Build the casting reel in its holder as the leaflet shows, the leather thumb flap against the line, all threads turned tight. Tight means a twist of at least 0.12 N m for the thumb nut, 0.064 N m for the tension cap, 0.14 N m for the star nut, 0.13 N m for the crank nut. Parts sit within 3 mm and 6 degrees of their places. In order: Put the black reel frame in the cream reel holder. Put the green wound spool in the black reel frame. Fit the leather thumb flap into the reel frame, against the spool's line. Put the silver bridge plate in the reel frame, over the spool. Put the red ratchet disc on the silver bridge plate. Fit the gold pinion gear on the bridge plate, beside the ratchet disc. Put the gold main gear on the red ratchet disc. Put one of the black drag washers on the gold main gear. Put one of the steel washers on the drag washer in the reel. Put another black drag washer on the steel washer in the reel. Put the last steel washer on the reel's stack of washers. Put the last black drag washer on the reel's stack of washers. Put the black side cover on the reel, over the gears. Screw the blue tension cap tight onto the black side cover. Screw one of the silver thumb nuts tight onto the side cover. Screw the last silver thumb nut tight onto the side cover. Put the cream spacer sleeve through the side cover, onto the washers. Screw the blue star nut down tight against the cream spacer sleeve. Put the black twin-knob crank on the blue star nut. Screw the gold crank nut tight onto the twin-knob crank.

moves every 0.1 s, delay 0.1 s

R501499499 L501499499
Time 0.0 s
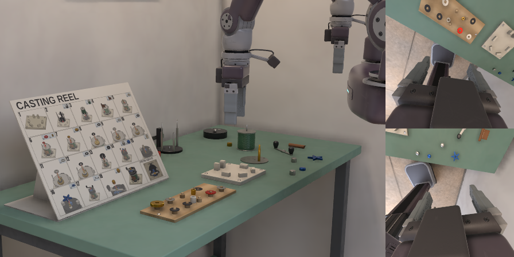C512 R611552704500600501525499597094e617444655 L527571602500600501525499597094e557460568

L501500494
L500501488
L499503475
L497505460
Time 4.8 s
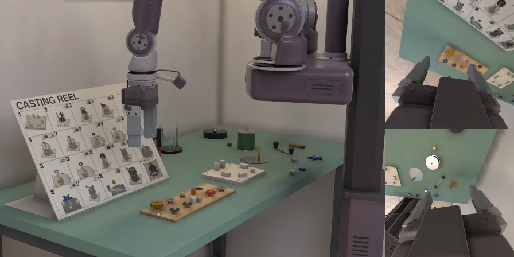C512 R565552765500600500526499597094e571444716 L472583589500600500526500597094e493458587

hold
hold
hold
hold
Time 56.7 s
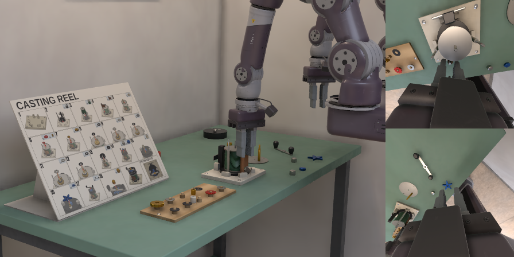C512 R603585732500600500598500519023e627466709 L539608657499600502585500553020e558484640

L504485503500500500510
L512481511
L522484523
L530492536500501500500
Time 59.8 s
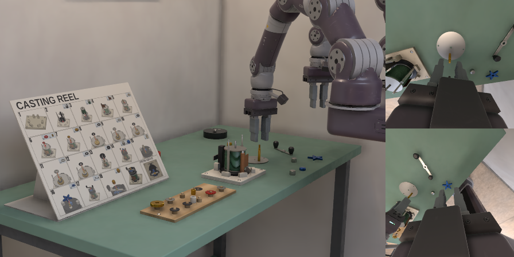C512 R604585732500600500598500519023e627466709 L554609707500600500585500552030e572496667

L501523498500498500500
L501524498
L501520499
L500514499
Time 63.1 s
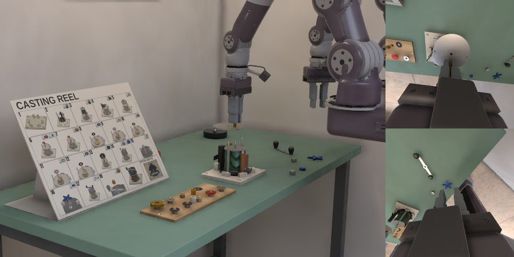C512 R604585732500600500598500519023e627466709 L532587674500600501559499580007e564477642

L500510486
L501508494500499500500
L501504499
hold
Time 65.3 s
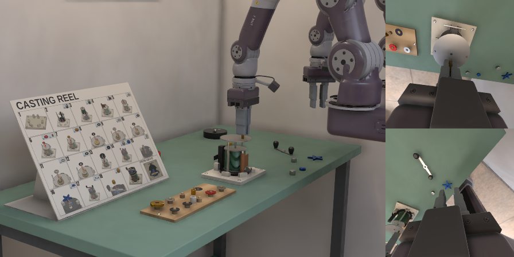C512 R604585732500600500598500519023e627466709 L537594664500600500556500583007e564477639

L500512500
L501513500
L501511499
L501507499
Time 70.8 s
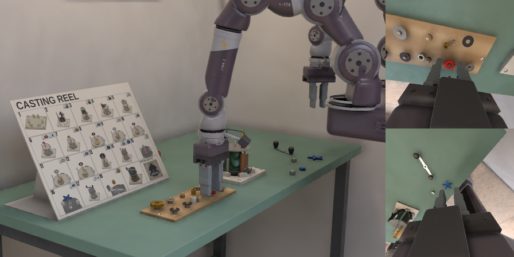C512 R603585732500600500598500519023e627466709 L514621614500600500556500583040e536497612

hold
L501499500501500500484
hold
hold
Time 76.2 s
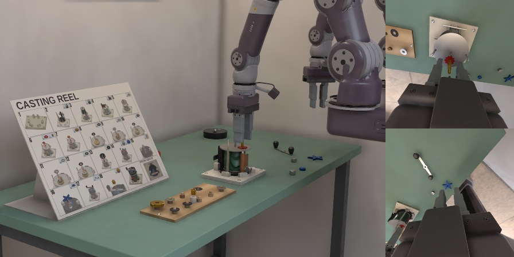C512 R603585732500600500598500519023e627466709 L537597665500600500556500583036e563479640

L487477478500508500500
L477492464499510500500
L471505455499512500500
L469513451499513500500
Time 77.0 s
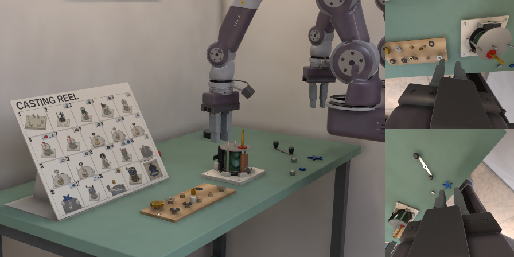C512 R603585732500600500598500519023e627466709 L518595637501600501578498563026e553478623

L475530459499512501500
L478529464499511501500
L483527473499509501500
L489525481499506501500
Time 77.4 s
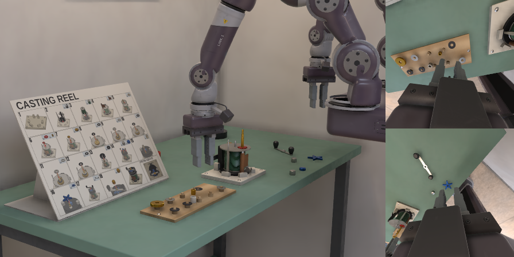C512 R603585732500600500598500519023e627466709 L507607620501600501587499549026e541488615

L494521489
L498515495500501501500
L501508498
hold
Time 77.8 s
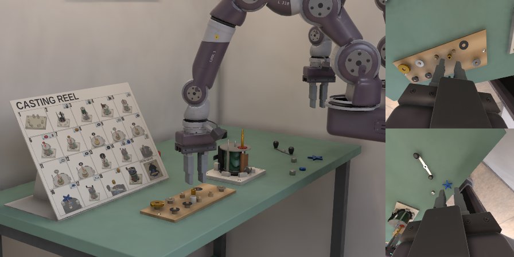C512 R603585732500600500598500519023e627466709 L504616615501600500590499544026e536496612

L501500500
hold
hold
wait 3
L499501500500507500500
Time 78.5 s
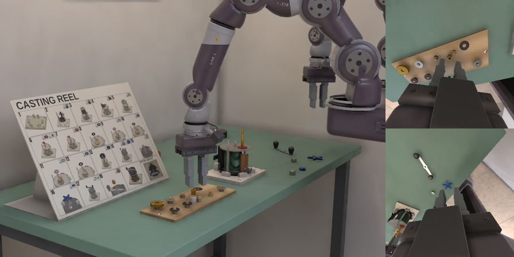C512 R603585732500600500598500519023e627466709 L504617615500600500590500544026e535496612

L498504500500515500500
L498508500500518500500
L498511500500517500500
L499511500500511500500
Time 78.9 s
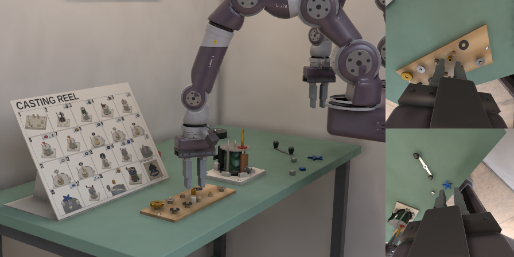C512 R603585732500600500598500519023e627466709 L503619615501600500596499528026e534498612

L501509500
L501504500500501501500
hold
hold
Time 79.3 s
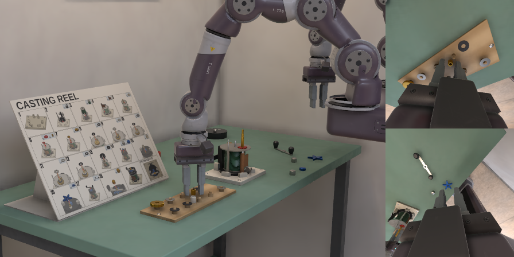C512 R603585732500600500598500519023e627466709 L503623615500600500598500518026e532502613

L501499500500500500483
hold
L501499500
hold
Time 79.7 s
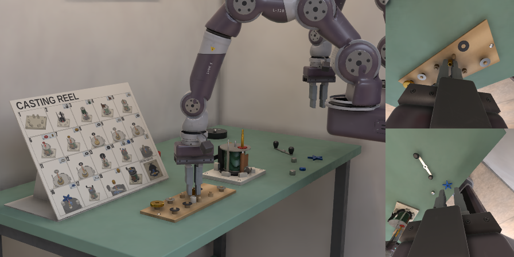C512 R603585732500600500598500519023e627466709 L503622615500600500598500518011e532502613

hold
L501499500500500500497
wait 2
L501493500
L501486500500499500500
L502477501500495500500
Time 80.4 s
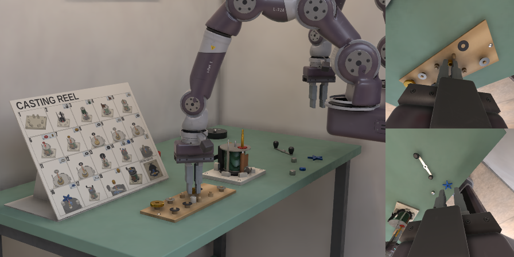C512 R603585732500600500598500519023e627466709 L502621615500600500598500518011e533501613

L505469505500491500500
L510462515500487500500
L516458525500484500500
L521459534500483500500
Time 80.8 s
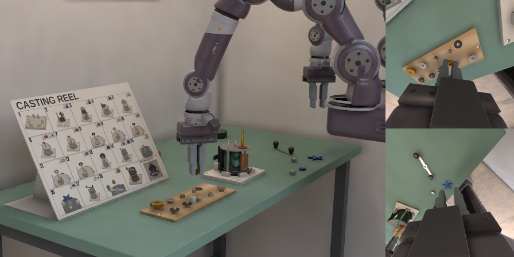C512 R603585732500600500598500519023e627466709 L505608619500600500595500532011e539491614

L525464540500483500500
L527469544500482499500
L529471546500481499500
L529475547501482499500
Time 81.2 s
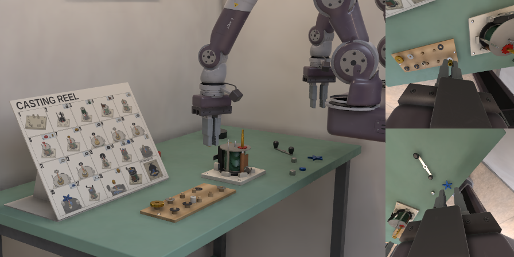C512 R603585732500600500598500519023e627466709 L515593636499600499583501555011e551479622

L530479548501482499500
L530484548501482499500
L529489546501483500500
L524502539501486500500
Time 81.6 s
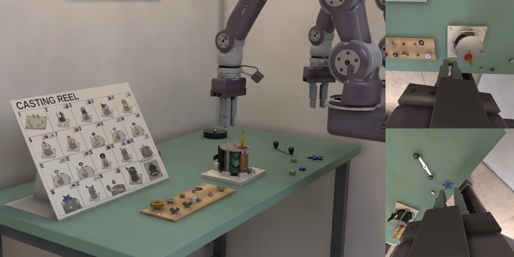C512 R603585732500600500598500519023e627466709 L527585656500600499567501575011e562473630

L519514530501489499500
L512523518
L505524508
L502520502
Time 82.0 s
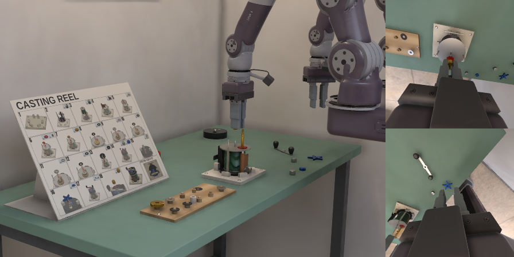C512 R603585732500600500598500519023e627466709 L534591667500600499557500582011e564476638

L501512500
L501505500
hold
L501500499500499500500
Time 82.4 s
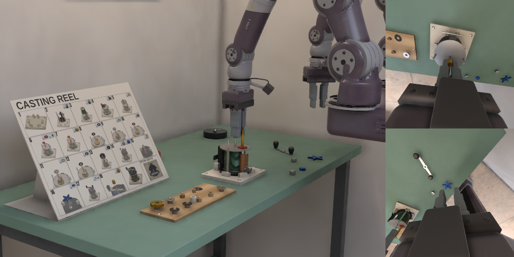C512 R603585732500600500598500519023e627466709 L534596667500600500557500582011e562480641

hold
hold
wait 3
L501502499
L501506498
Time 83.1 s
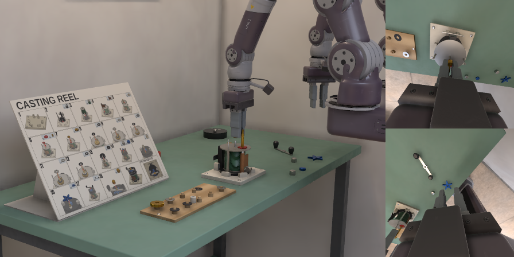C512 R603585732500600500598500519023e627466709 L534596667500600500556500583011e562480641

L501507498
L501507499
L501504499
hold
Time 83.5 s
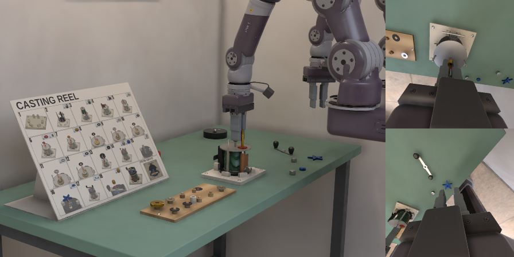C512 R603585732500600500598500519023e627466709 L534599667500600500556500583011e561482642

hold
L501503499
L501506499
L501507499
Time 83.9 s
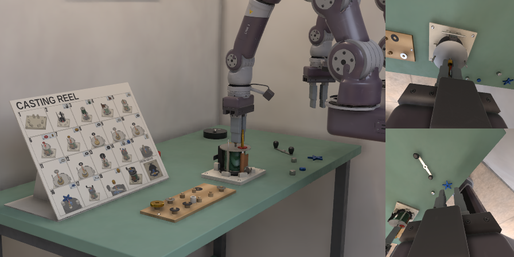C512 R603585732500600500598500519023e627466709 L534600667500600500556500583011e560482642

L501505500
L501503500
hold
hold
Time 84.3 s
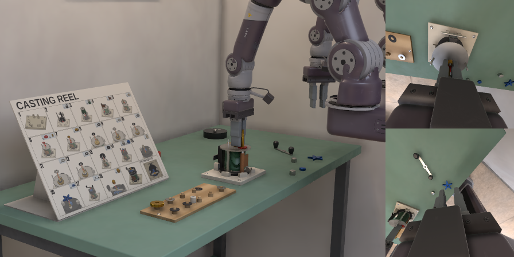C512 R603585732500600500598500519023e627466709 L534603667500600500556500583011e559484643

hold
L500499499500500500509
hold
hold
hold
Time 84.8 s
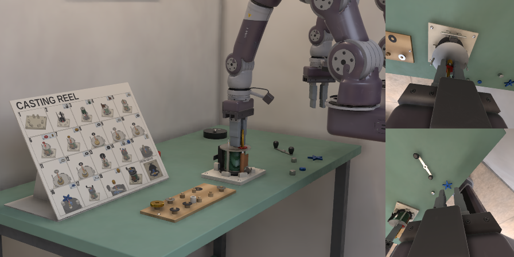C512 R603585732500600500598500519023e627466709 L534603667500600500556500583020e559484643

L501496499
L501491499
L501480499500500500526
L500467498
L495460490
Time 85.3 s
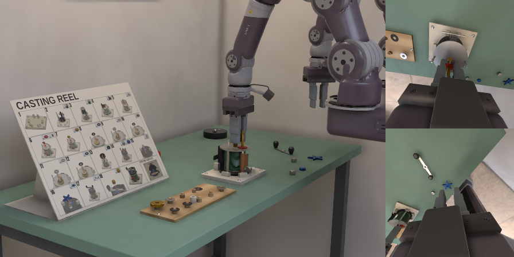C512 R603585732500600500598500519023e627466709 L534599667500600500556500583035e561482642

L487459478
L479471466500500500500
L472492457
L468508452
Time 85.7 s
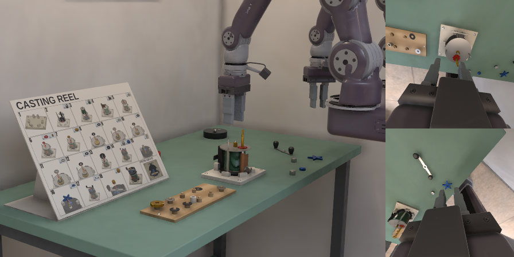C512 R604585732500600500598500519023e627466709 L529584659500600501556500583046e565472632

L468516451
L468518451
L469518451
L469518451
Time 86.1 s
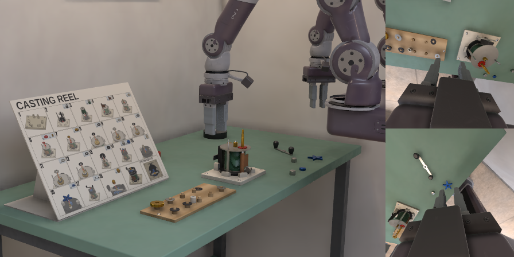C512 R603585732500600500598500519023e627466709 L515589640501600501556499583046e555476624

L469519451
L468519451
L468518451
L468518451
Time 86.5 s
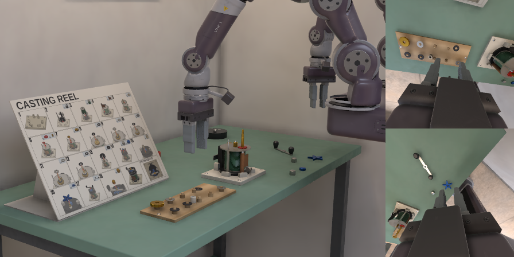C512 R603585732500600500598500519023e627466709 L502596620501600501556499583046e544484614

L469519451
L471518454
L474518459
L478518467
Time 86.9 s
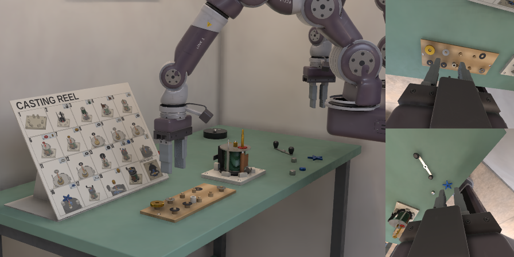C512 R603585732500600500598500519023e627466709 L489604600501600501556499583046e534494603

L485519476
L491517485
L497513493
L500507498
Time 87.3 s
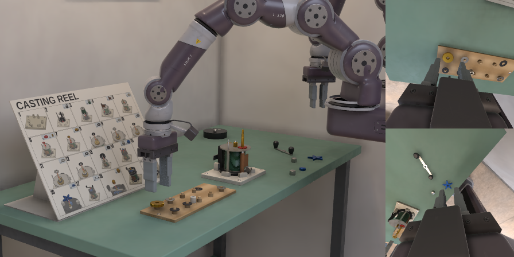C512 R603585732500600500598500519023e627466709 L481612590500600501556499583046e529504596

L501503500500500500500
hold
hold
hold
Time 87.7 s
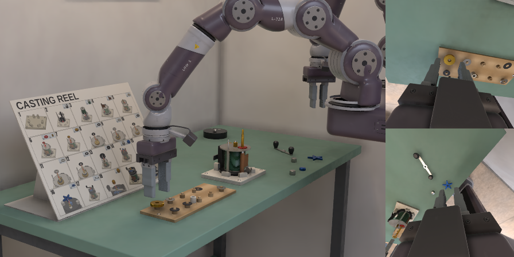C512 R603585732500600500598500519023e627466709 L481614589500600500556499583046e528506596

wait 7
L501503500
L501508500
L501512500
L501513500
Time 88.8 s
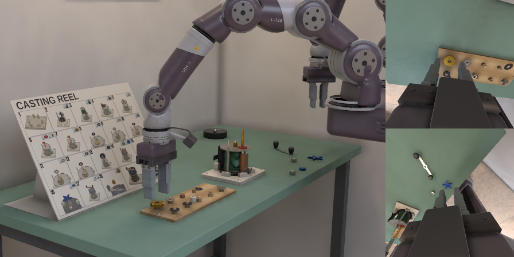C512 R603585732500600500598500519023e627466709 L481616589500600500556499583046e528507596

L501511500
L502507500
L502503500
hold
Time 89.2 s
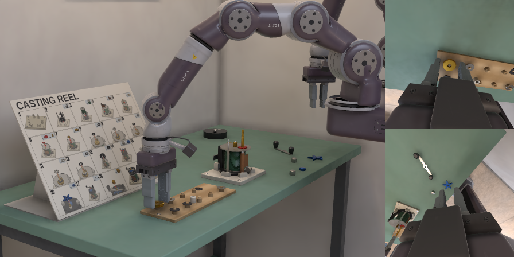C512 R603585732500600500598500519023e627466709 L481621589500600500556499583046e526511596

L501499500
L501498500500500500482
hold
hold
L501499500
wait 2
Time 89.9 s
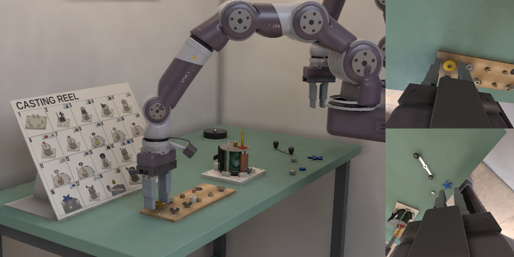C512 R603585732500600500598500519023e627466709 L481621589500600500556499583046e526511596

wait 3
L501499500500500500494
hold
hold
L501493500
L502486502
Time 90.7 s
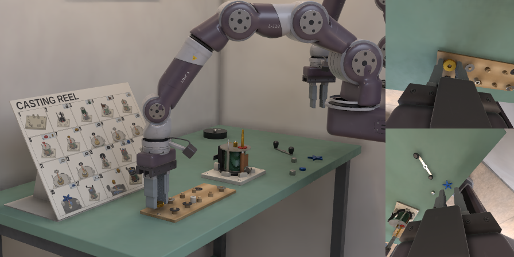C512 R603585732500600500598500519023e627466709 L481621589501600500556499583032e526511596

L508479509
L515476519
L524475531
L531476541500500500500
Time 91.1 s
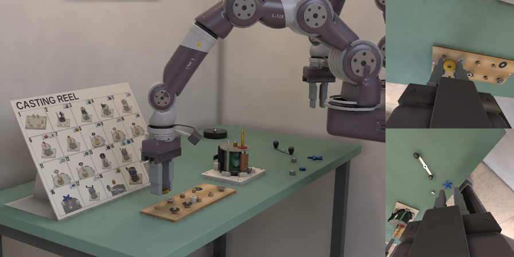C512 R603585732500600500598500519023e627466709 L484613594500600500556500583032e529504598

L535478546
Re501500500 L536479547e518469528
L537479548
L536479547
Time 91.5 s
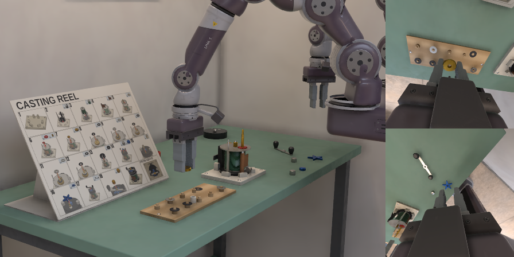C512 R603585732500600500598500519023e627467709 L499604613500600500556501583032e537490609

L536480547
L536480547
L537480548
L536480547
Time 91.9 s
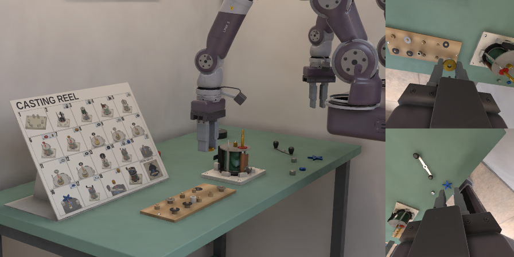C512 R603585732500600500598500519023e627467709 L513596633499600499556501583032e548480620

L535479547
L535480547
L533482544
L530486539
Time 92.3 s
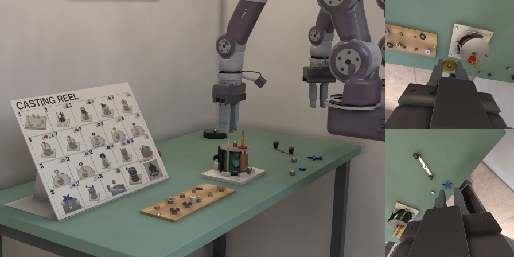C512 R603585732500600500598500519023e627467709 L528588652500600499556501583032e560474630

L524493531
L518500524501500500500
L510506514
L505508505
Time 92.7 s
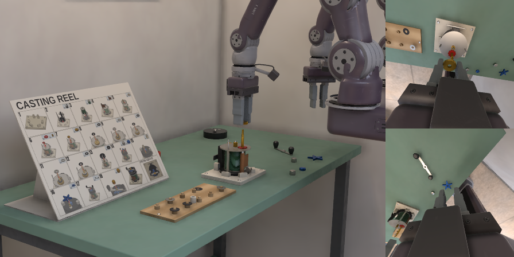C512 R603585732500600500598500519023e627467709 L537586664500600500556500583032e567472635

L501505500
hold
hold
hold
hold
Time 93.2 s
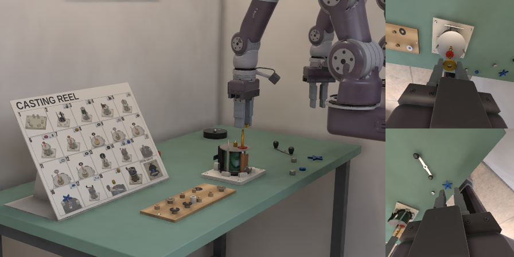C512 R603585732500600500598500519023e627466709 L537588665500600500556500583032e566473637

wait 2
L501502499
L502506499
L502510499
L501512499
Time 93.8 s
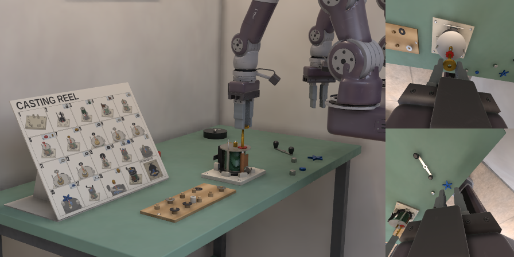C512 R603585732500600500598500519023e627467709 L537589665500600500556500583032e566474638

L500516499
L500519500
L501519500
L501517499
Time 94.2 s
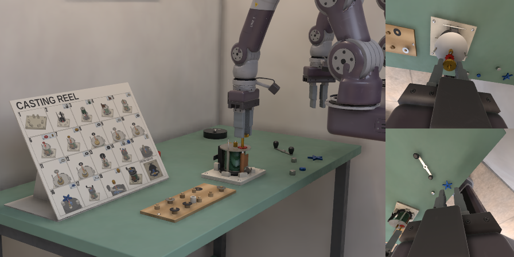C512 R603585732500600500598500519023e627466709 L537596665500600500556500583032e563478641

L501513499
L501508500
hold
L501500499
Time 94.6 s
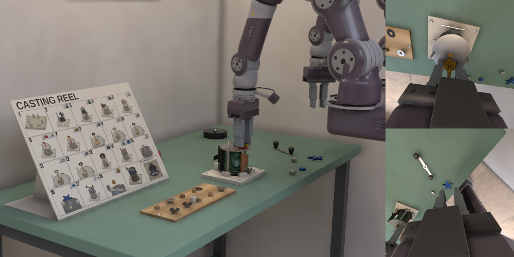C512 R603585732500600500598500519023e627466709 L537602665500600500556500583032e560482643

hold
hold
L501499499500500500510
L501499499500500500509
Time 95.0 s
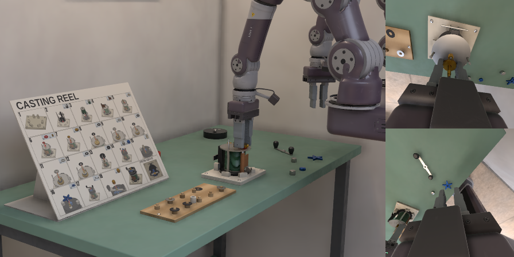C512 R603585732500600500598500519023e627466709 L537603665500600500556500583032e560482643

hold
hold
L500498500
L500493500
L501486499
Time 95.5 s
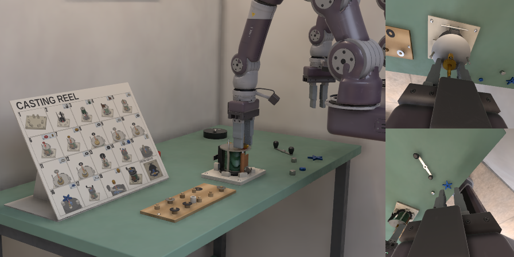C512 R603585732500600500598500519023e627466709 L537602665500600500556500583041e560482643

L501476499
L500468497500500500497
L495468488
L489475476
